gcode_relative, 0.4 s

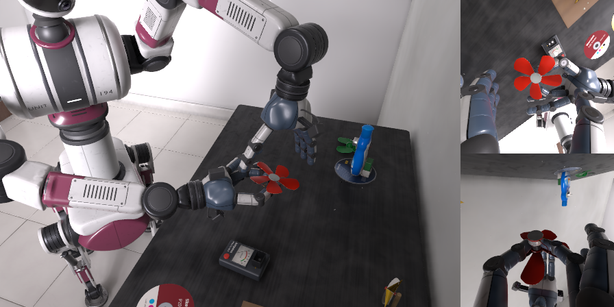R 695 332 177, 19 98 -1, -98 19 0, 12, tips 0 -17 144, 23 83 143, 0 12 146, -23 83 143. L 696 343 236, -2 -12 -99, -2 -99 12, 126, tips 0 74 146, 23 -75 146, 0 -74 147, -23 -75 146. Camera 1170 13 686, -72 34 -61, 44 90 -1

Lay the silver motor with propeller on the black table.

T1 G91 G1 X0.0 Y0.0 Z0.0 A0.0 B0.0 C0.0 S0.0
T1 M100 (thumb) 0.0 1.8 0.5
T1 M100 (index) 0.0 1.6 -0.6
T1 M100 (ring) 0.0 1.6 -0.6
T2 G91 G1 X2.7 Y0.0 Z-26.9 A-6.4 B-5.2 C-2.0 S116.8
T2 M100 (thumb) 0.0 -7.7 0.5
T2 M100 (index) 0.0 9.1 -0.1
T2 M100 (middle) 0.0 9.5 0.0
T2 M100 (ring) 0.0 9.8 0.2
